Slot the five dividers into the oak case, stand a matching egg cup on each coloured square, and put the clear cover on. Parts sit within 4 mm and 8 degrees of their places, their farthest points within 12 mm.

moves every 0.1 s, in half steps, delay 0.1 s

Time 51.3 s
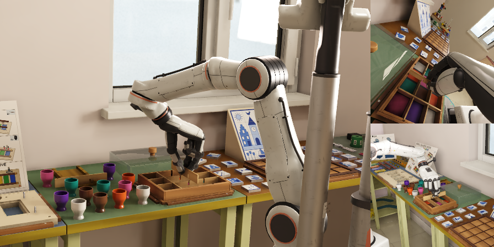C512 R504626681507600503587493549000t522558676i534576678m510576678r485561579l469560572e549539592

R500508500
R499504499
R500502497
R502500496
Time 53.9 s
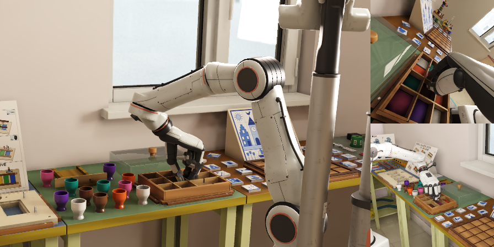C512 R504635681506600503587493549000t522557676i534576678m510577678r485561579l469560572e547540593

Rt500499500i500502500m501502500
R500496500t500499499i500502499m500502499
R500490500t500498500i500503500m500503500
R501474499t500491500i500508500m500508500r500498505l501497503
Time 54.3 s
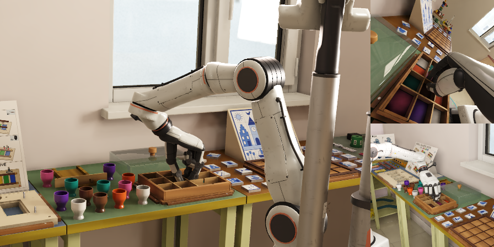C512 R504634681507600503587493549003t522554676i534579677m510579678r485561579l469560572e547540593

R500456500501498501500t500489500i500510500m499511500l500498504
R489448499501486501500i499508500r500497509l501497508
R473450497500474500500m499504500r500499506l501500505
R456460497501468499500r500500505l501500503
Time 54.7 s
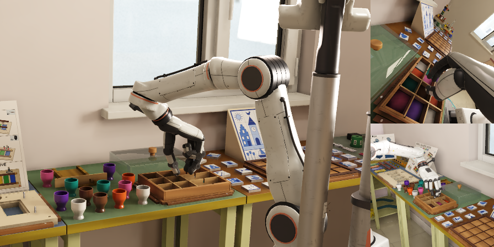C512 R502625681506600504583493555024t522544676i534589678m509590678r486558587l469556579e550539591

R442468496501464499500r500500503l501500502
R432478494503462500500r500500503l500500502
R429482497503462500500r500500503l500500502
R429488497501462501500r500499502l500500502
